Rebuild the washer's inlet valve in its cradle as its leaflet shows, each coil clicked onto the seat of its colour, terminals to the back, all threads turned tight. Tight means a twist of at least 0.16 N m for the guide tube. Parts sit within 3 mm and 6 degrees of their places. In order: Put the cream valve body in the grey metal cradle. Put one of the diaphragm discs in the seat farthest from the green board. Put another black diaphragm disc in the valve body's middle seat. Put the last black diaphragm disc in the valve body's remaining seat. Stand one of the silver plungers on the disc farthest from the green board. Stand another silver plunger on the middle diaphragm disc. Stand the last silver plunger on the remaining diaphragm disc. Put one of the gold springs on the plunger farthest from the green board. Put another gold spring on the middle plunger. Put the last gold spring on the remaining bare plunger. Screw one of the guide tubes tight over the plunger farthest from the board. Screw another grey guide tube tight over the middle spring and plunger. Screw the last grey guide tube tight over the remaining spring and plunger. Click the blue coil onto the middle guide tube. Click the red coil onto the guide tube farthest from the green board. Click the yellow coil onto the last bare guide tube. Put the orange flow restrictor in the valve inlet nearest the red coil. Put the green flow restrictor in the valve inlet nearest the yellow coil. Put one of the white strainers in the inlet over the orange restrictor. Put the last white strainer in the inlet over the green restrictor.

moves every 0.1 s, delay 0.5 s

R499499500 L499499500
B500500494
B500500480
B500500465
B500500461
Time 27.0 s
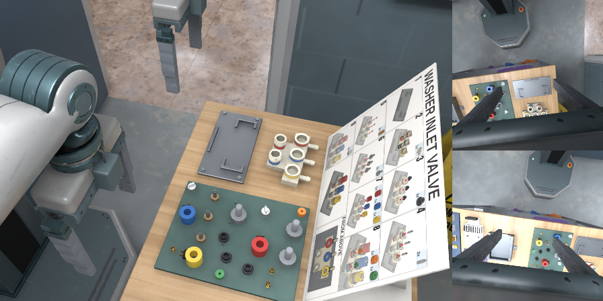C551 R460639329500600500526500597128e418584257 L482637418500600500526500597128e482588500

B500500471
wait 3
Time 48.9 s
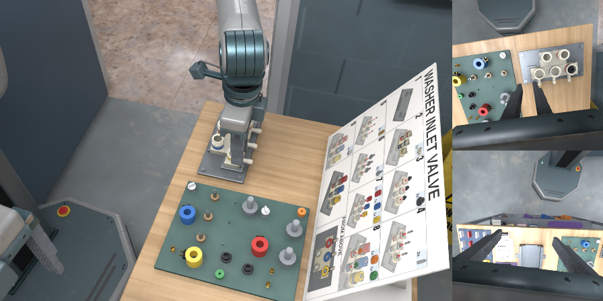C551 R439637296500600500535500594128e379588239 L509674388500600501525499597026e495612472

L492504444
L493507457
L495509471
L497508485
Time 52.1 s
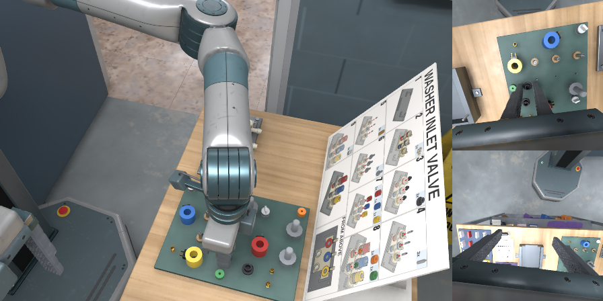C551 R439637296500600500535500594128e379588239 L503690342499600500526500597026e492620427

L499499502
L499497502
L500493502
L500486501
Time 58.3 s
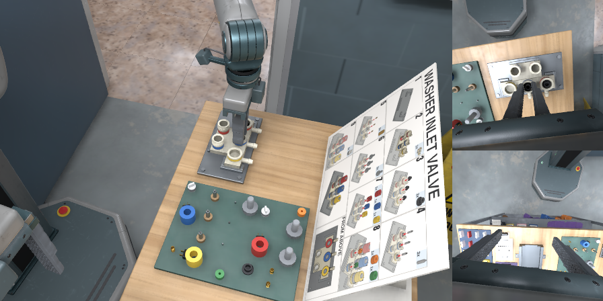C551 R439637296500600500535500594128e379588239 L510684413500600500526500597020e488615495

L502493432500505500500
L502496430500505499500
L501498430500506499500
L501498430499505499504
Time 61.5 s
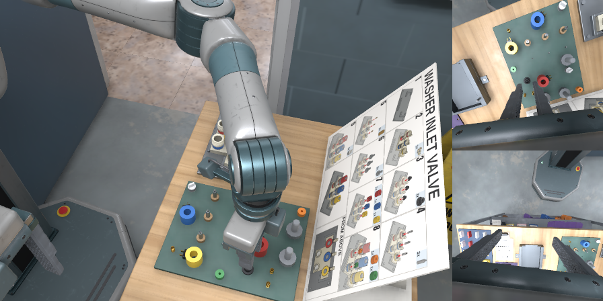C551 R439637296500600500535500594128e379588239 L514678337500600500542500591027e491612420

L499511501
L499505501
hold
hold
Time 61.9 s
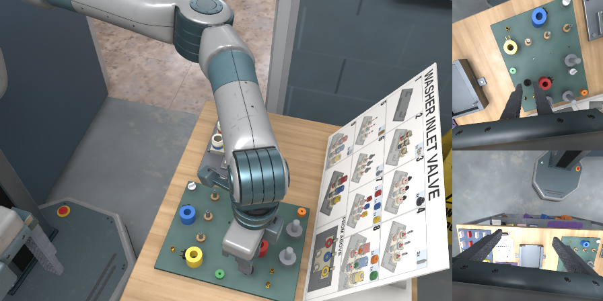C551 R439637296500600500535500594128e379588239 L513684336500600500542500591027e491615418

L499499501499500500484
hold
hold
hold
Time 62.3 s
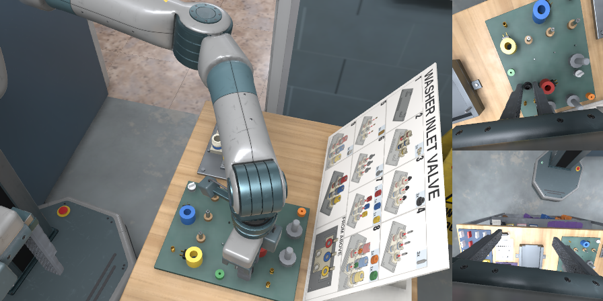C551 R439637296500600500535500594128e379588239 L513690336500600501542499591027e490618418

hold
L500498502
L500496502
L500490502
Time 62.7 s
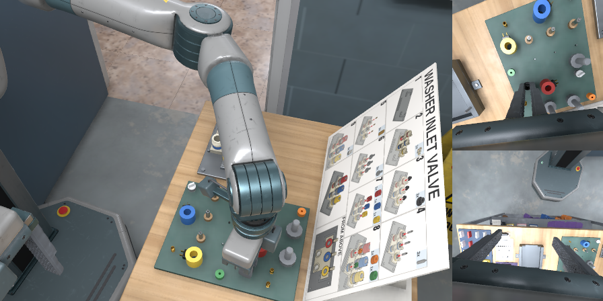C551 R439637296500600500535500594128e379588239 L513690336500600500542500591014e490618418

L499483502
L499471504
L498463510
L497462527500499500500
L495470546501498500500
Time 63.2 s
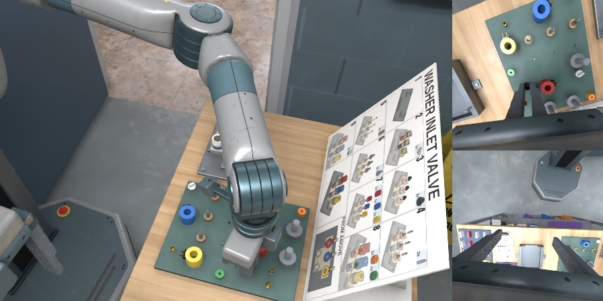C551 R439637296500600500535500594128e379588239 L514689336500600500542500591014e490618419

L494482561501496500500
L493491568500495501500
L493496570500494501500
L493499571500494501500
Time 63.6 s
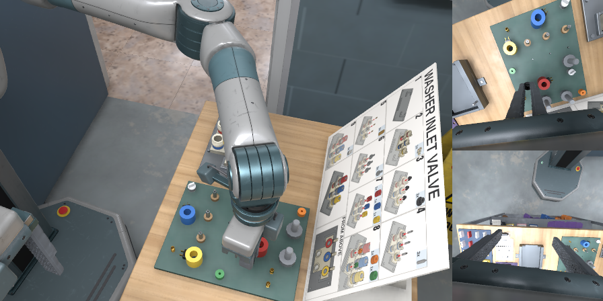C551 R439637296500600500535500594128e379588239 L513680338500600500542500591014e491614420

L492499571501493501500
L492500571501494501500
L493501570501494501500
L493503569501495501500
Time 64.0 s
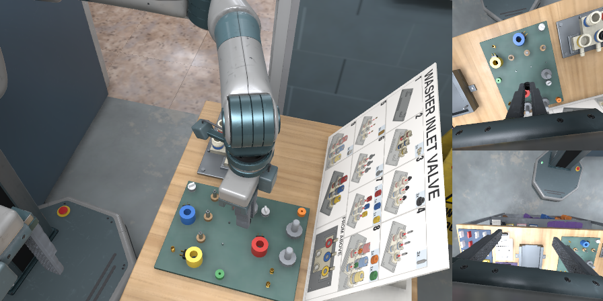C551 R439637296500600500535500594128e379588239 L512674356501600500538500592014e496610438

L494507563501495501500
L494512553
L496515536500498501500
L497516519
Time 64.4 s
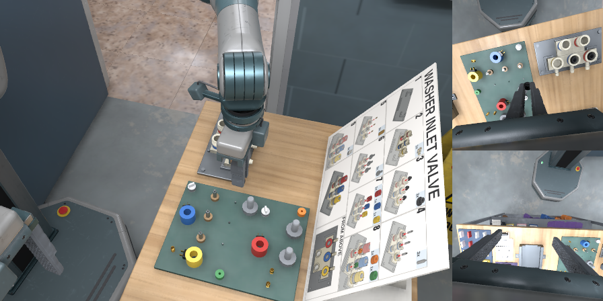C551 R439637296500600500535500594128e378588239 L509674379501600500532500595014e497611461

L499512507
L499509502
hold
hold
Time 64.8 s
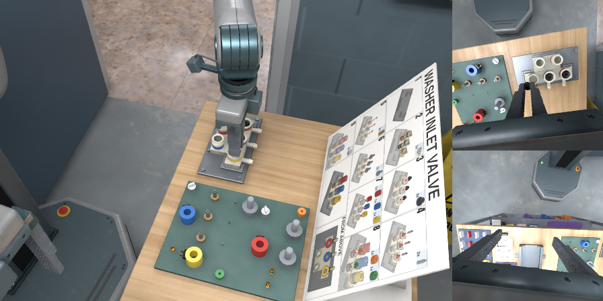C551 R439637296500600500535500594128e378588239 L508677399500600500527500596014e493612481

hold
hold
hold
hold
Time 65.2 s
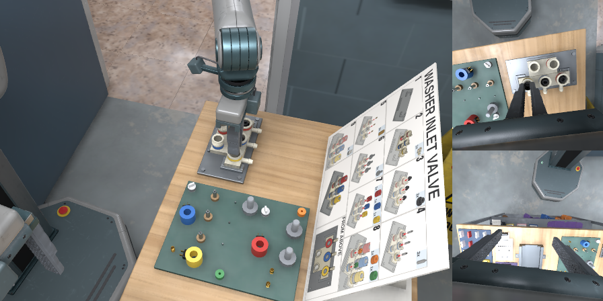C551 R439637296500600500535500594128e379588239 L507681402500600500526500596014e491615485

L499499499
hold
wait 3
L499500501
L500503501
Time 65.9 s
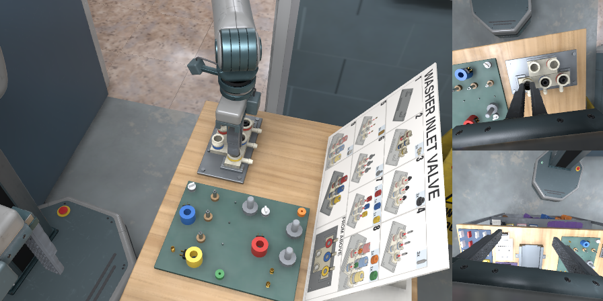C551 R439637296500600500535500594128e379588239 L507681402500600500526500596014e491615485

L500505501
L500506501
L499506501
L499506501
L499506500
L499506500
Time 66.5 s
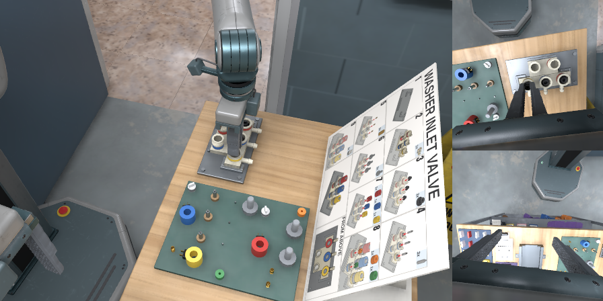C551 R439637296500600500535500594128e379588239 L507682402500600500526500596014e491615485

L499505500
hold
L499499501
hold
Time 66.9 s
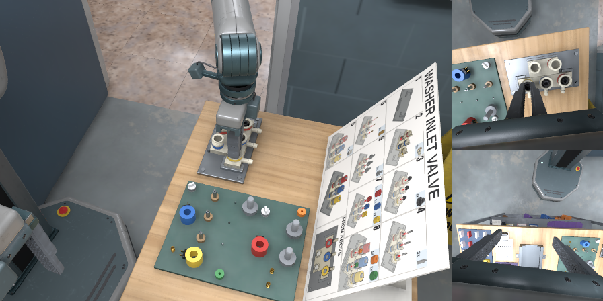C551 R439637296500600500535500594128e379588239 L507684402500600500526500596014e491616485

hold
hold
hold
hold
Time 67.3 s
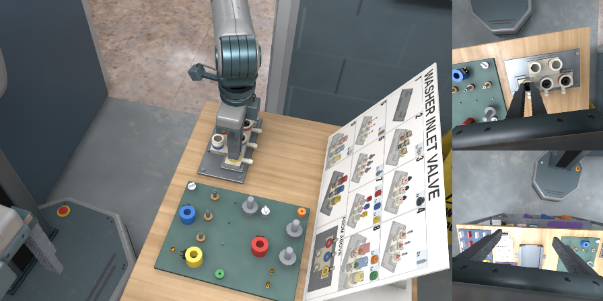C551 R439637296500600500535500594128e379588239 L507685402500600500526500596014e491617485

hold
L499499500500500500510
L499499500500500500506
hold
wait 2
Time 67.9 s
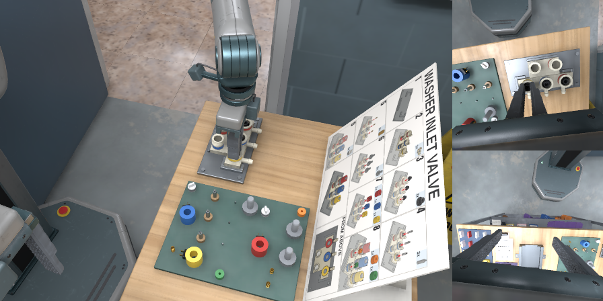C551 R439637296500600500535500594128e379588239 L507685402500600500526500596014e491617485

L500498501
L499495501
L499489501
L497482496
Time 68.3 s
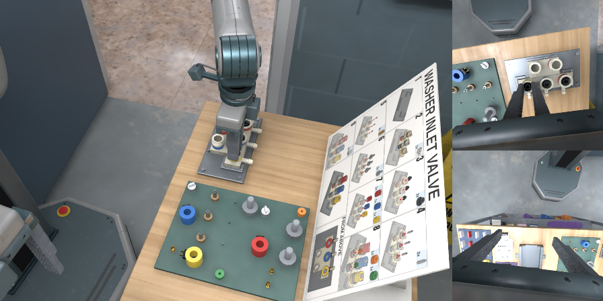C551 R439637296500600500535500594128e379588239 L507685402500600500526500596020e491617485

L494474487
L488472473
L482477457
L477488447
L476497446
L479503453500499499500
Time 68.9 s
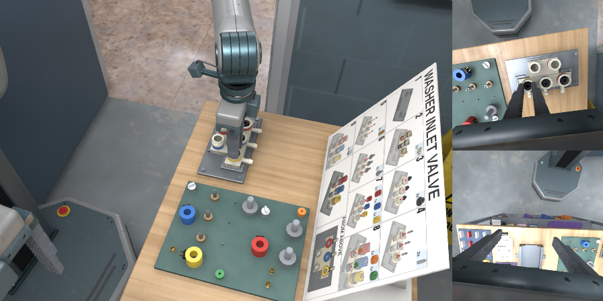C551 R439637296500600500535500594128e379588239 L507682401500600500526500596020e491615485

L485507468
L490509481
L495508492
L498506497
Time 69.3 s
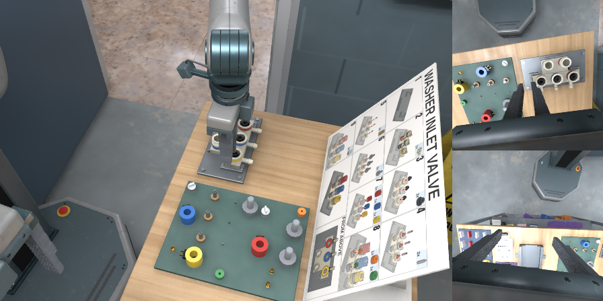C551 R439637296500600500535500594128e379588239 L503675390500600500526500596020e495613474

hold
hold
hold
hold
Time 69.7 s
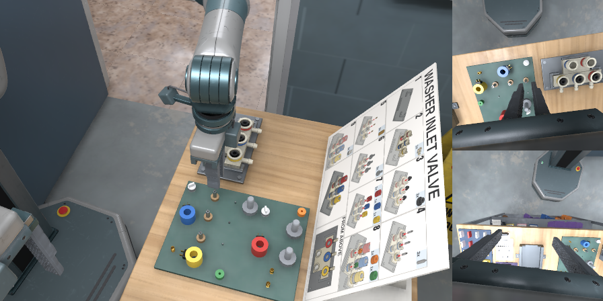C551 R439637296500600500535500594128e379588239 L497677377501600501525499597020e496614461

L499504502500500501500
L499511503
L499519503
L499523503
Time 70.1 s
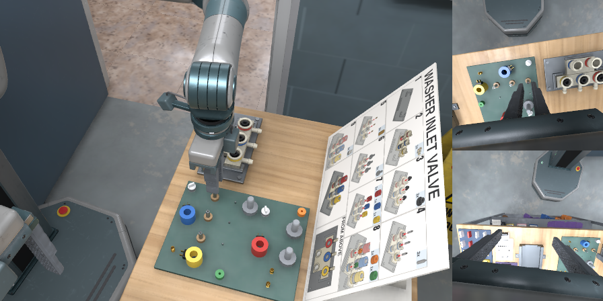C551 R439637296500600500535500594128e379588239 L497678376501600500525500597020e496615460

L500521502499500500500
L499517501
L499510501
hold
hold
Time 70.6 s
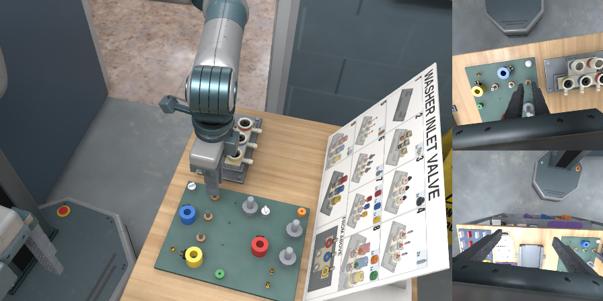C551 R439637296500600500535500594128e379588239 L497681376500600500526500597020e496617461

hold
L500499501500500500487
hold
hold
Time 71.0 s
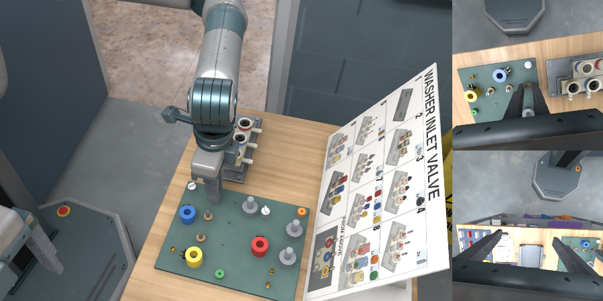C551 R439637296500600500535500594128e379588239 L497688376499600500526500597020e495621461

L499499501
hold
L499497501
L499493501
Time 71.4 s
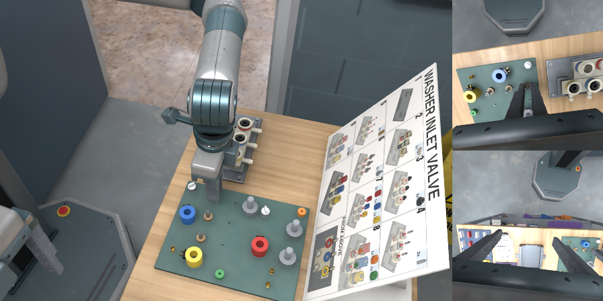C551 R439637296500600500535500594128e379588239 L497688376500600500526500597007e495621462

L499486501
L501476506
L505466515
L510465531
L515472548
L520482561
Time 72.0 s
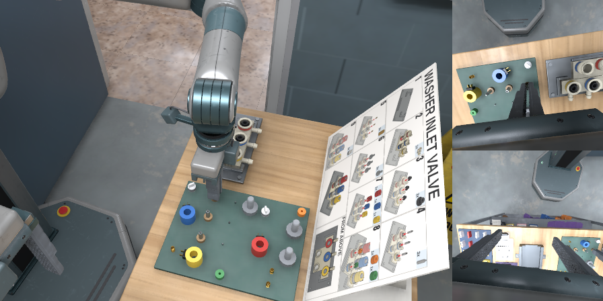C551 R439637296500600500535500594128e379588239 L497688376499600500526500597007e495621461

L522490567
L523494569
L523496569e481492560
L522500567
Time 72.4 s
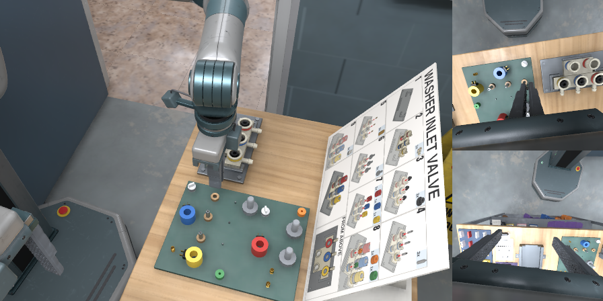C551 R439637296500600500535500594128e379588239 L498679380500600500526500597007e496615465

L521504562
L516509549
L510514532
L504514516
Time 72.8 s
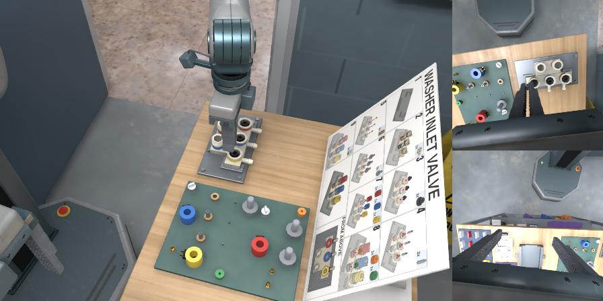C551 R439637296500600500535500594128e379588239 L505674400500600499526501597007e492612485

L501511506
L500506501
L499502500
hold
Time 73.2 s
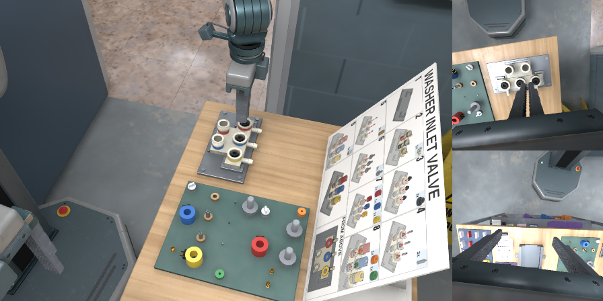C551 R439637296500600500535500594128e378588239 L512675421499600499526501597007e485611502

hold
hold
L499501500
L499503500
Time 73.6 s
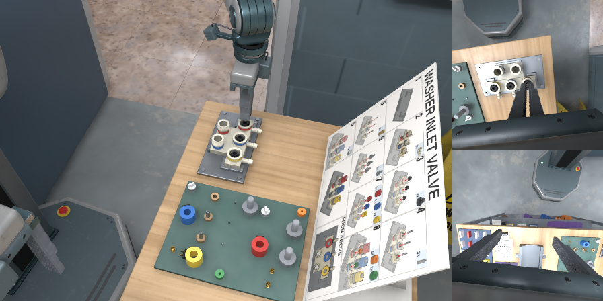C551 R439637296500600500535500594128e379588239 L514679425499600500526501597007e483613505

L499505500
L499505500
L499505500
L499505501
L499505501
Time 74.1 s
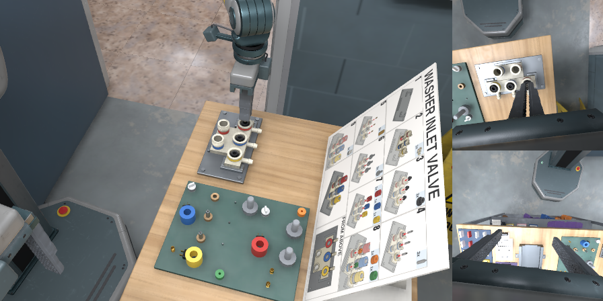C551 R439637296500600500535500594128e379588239 L514680425499600500526500597007e483613505

L499505501
L499505500
L499504500
L499499500
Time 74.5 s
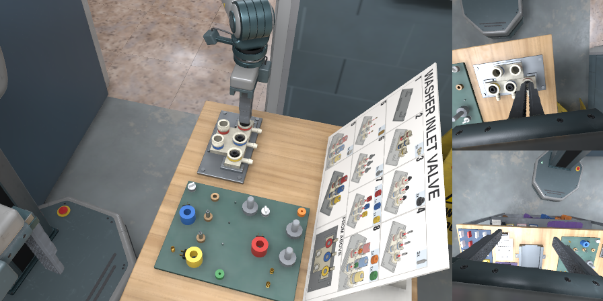C551 R439637296500600500535500594128e379588239 L514682425499600500526500597007e483614505

hold
hold
hold
hold
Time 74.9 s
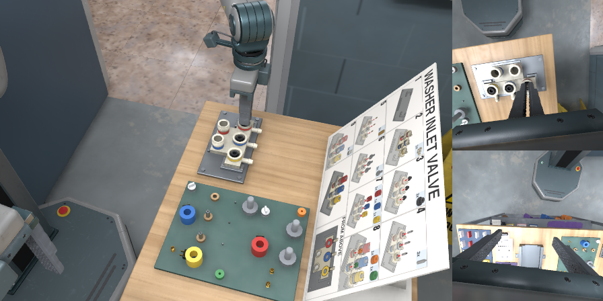C551 R439637296500600500535500594128e379588239 L514683425500600500526500597007e483615505

hold
hold
L499499501500500500507
hold
hold
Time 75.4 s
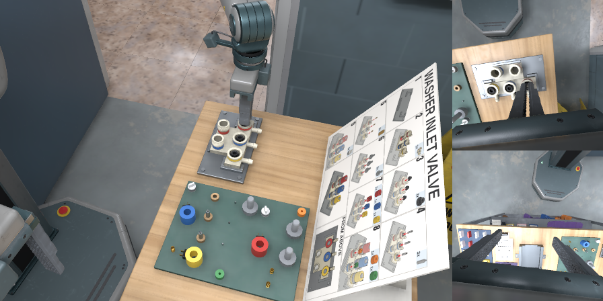C551 R439637296500600500535500594128e379588239 L514683425499600500526500597007e483615505

L499499500
hold
L499498500
L499496500
L499490500
L499484499
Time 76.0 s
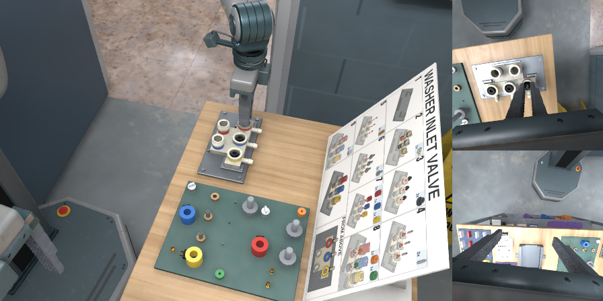C551 R439637296500600500535500594128e379588239 L514683425499600500526500597014e483615505

L496475491
L493469480
L486473463500501500500
L482482447500501500503
L478493437
L477498433500500500503
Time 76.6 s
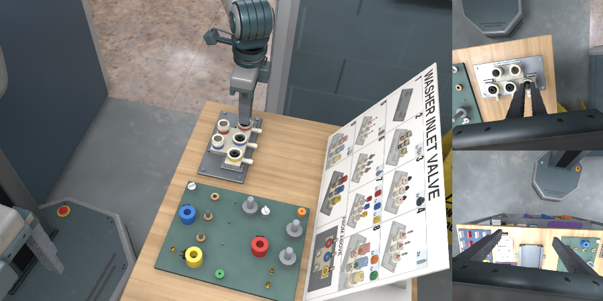C551 R439637296500600500535500594128e379588239 L514681425499600500526500597014e483614505

L476501433
L476502433500500499500
L476502433e513501433
L477503433
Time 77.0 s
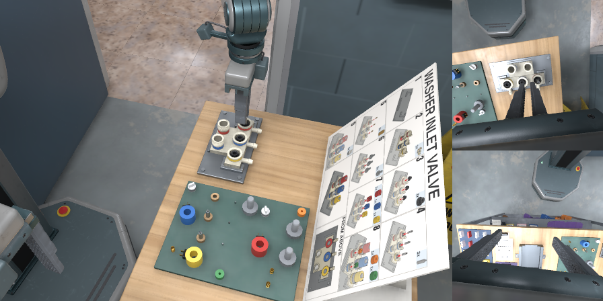C551 R439637296500600500535500594128e379588239 L510673415500600500526500597017e487611497

L478505437
L480508444
L484510459
L489511473
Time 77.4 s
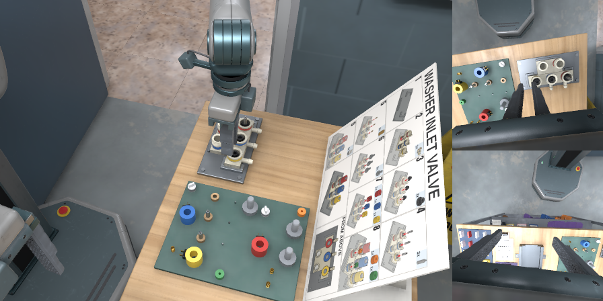C551 R439637296500600500535500594128e379588239 L503673393500600500526500597020e494612477

L495509487
L497506495
L499503499
hold
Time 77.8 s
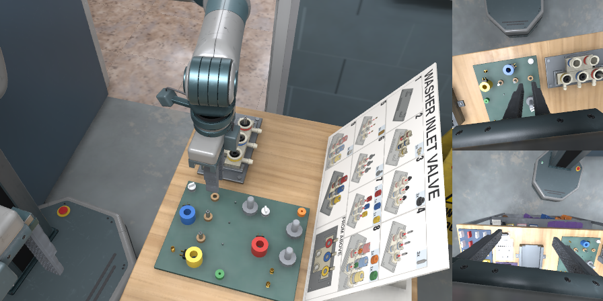C551 R439637296500600500535500594128e379588239 L496674371500600501526499597020e497613456

hold
hold
hold
hold
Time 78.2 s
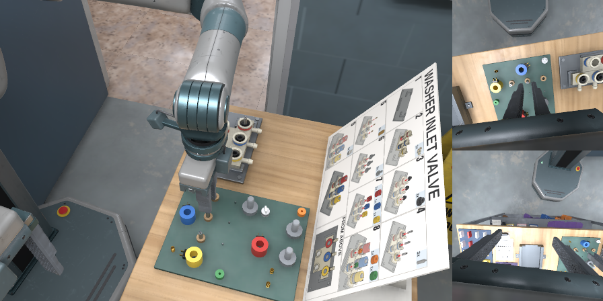C551 R439637296500600500535500594128e379588239 L494678364500600500526500596020e496615449

hold
L500499502
hold
hold
L499499502
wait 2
L499505502
L499511502
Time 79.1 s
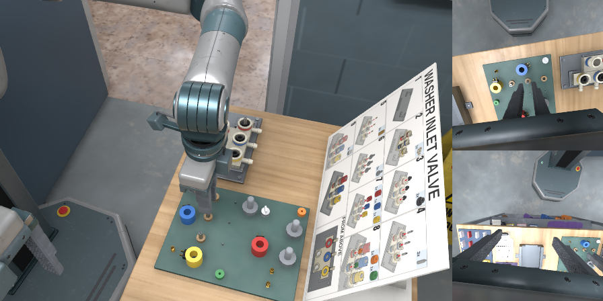C551 R439637296500600500535500594128e379588239 L494678364500600500526500596020e496615449

L499519502
L499523501
L499522501
L499518501
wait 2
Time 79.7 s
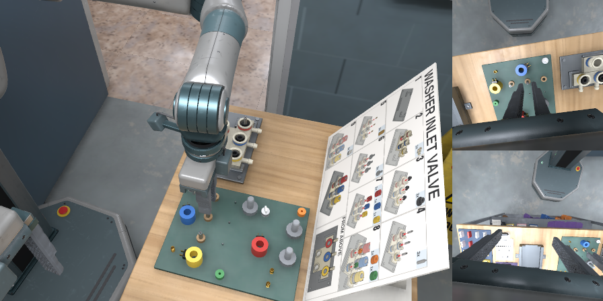C551 R439637296500600500535500594128e379588239 L494680364500600500526500596020e496616449

hold
L500499501500500500487
hold
hold
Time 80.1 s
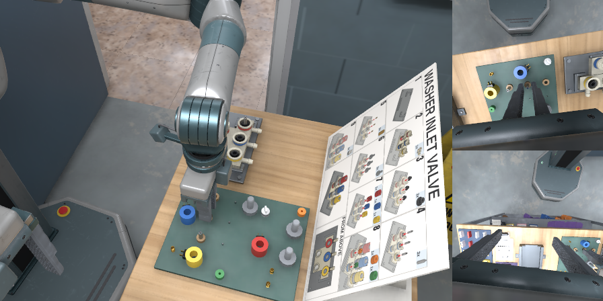C551 R439637296500600500535500594128e379588239 L494687364500600500526500596020e496620449

L499499501
hold
L499498501500500500497
L499496501
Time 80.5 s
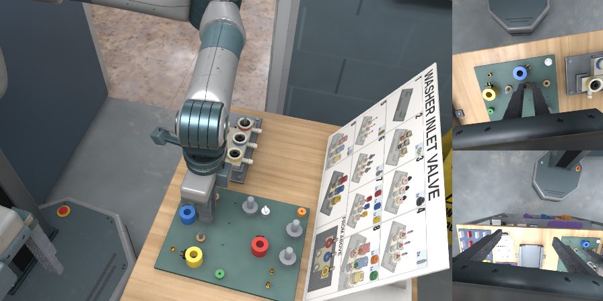C551 R439637296500600500535500594128e379588239 L494688364500600500526500596012e495621449

L499491501
L500484502
L501473504
L503463510
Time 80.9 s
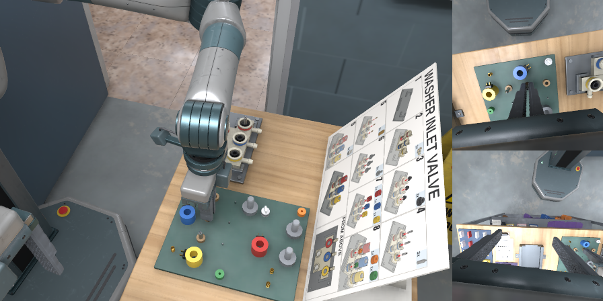C551 R439637296500600500535500594128e379588239 L494688364500600500526500596007e495621449

L507463525
L513468542
L518480556
L521488563
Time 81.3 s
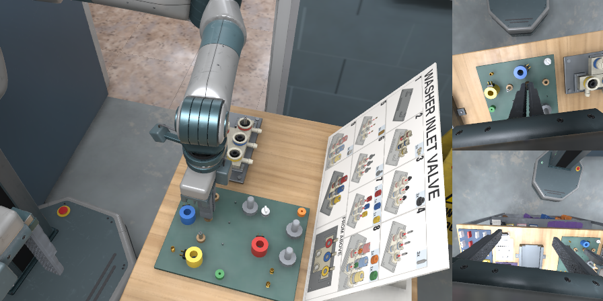C551 R439637296500600500535500594128e379588239 L494685364500600500526500596007e496620449

L521494566
L521496566500499500500
L521498565
L521501564
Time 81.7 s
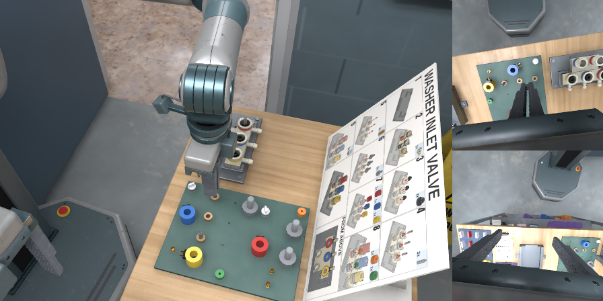C551 R439637296500600500535500594128e379588239 L497674373500600500526500597007e497613455

L518508556
L514515545
L508518527
L504518513
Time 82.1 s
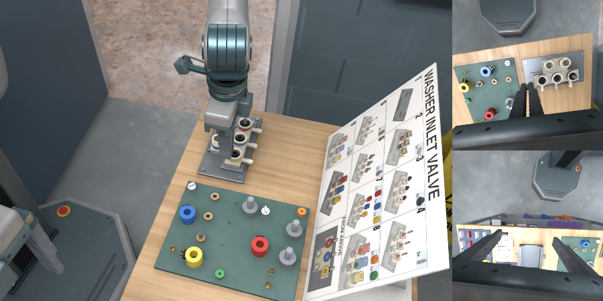C551 R439637296500600500535500594128e379588239 L504672394500600500526500597007e494611476

L501513504
L500508501
hold
hold
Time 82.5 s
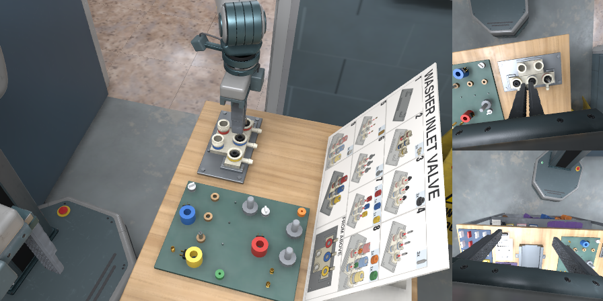C551 R439637296500600500535500594128e378588239 L510675412500600499525500597007e489612493

hold
hold
hold
hold
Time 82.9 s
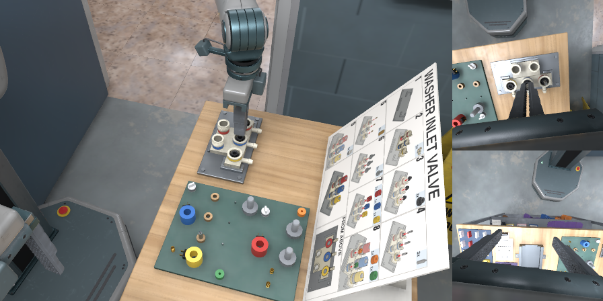C551 R439637296500600500535500594128e379588239 L511679413500600500525500597007e488614496

L498499499
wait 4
L500500501
L500502501
L500505501
